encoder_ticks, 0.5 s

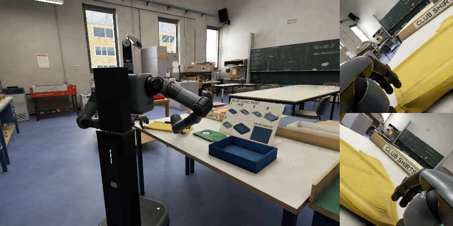R joints -16 73 -49 129 -48 -52 109, 402 -235 833, 42 -1 -91, 90 -5 42, 47, tips 16 15 124, 26 79 125, 6 78 125, -15 79 121. L joints -33 24 -34 126 -42 -35 52, 412 150 830, 42 -2 -91, -90 7 -42, 49, tips 17 -13 123, 26 -79 125, 6 -79 125, -15 -78 121. Torso joints 668. Base. Camera -909 -772 1292, 87 44 -22, 45 -89 -2
1868,2876,1495,3514,1507,1454,3283,47,16,15,124,26,79,125,6,78,125,-15,79,121,1674,2321,1666,3483,1566,1646,2637,49,17,-13,123,26,-79,125,6,-79,125,-15,-78,121,668,0,0,2048

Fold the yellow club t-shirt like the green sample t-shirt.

1872,2903,1498,3543,1527,1441,3280,47,16,16,124,27,79,125,6,79,125,-15,79,121,1677,2331,1662,3507,1581,1624,2624,52,16,-11,125,27,-79,125,6,-80,124,-15,-79,121,669,0,0,2048
